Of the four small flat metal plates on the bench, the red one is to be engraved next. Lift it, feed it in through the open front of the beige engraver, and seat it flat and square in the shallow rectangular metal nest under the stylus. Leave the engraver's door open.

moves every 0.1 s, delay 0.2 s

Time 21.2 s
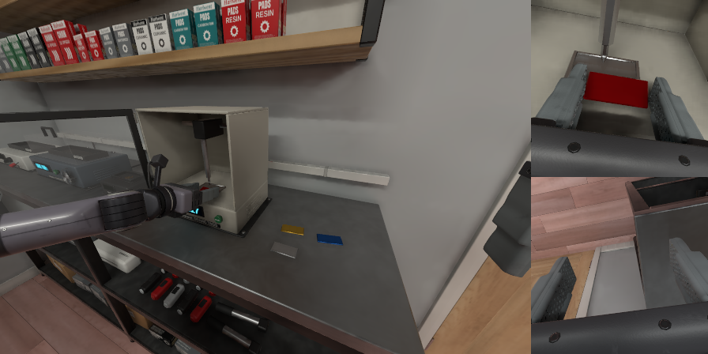C523 R562530271500600500407500538094e610496222 L458559367539527588591501459063e374544281

L493499503488499504500
L493500503489499504500
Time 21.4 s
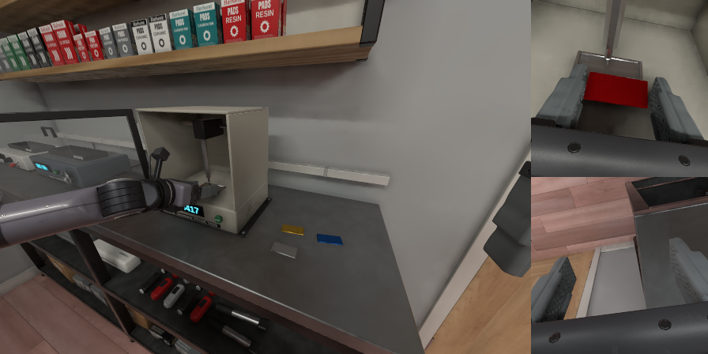C523 R562530271500600500407500538094e610496222 L457558367537536586592501460063e374544282

L495500502492500503500
hold
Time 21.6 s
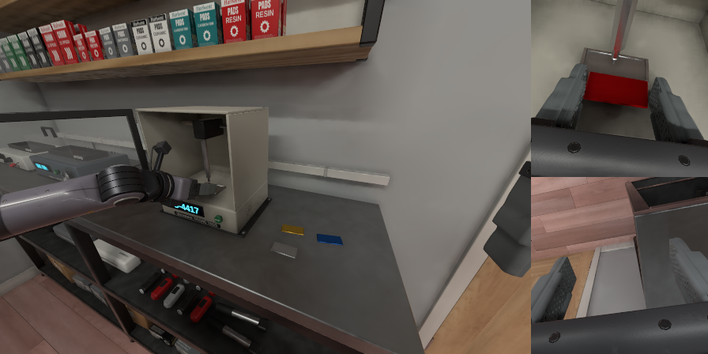C523 R562530271500600500407500538094e610496222 L455558368535545582592500461063e375543283

hold
hold
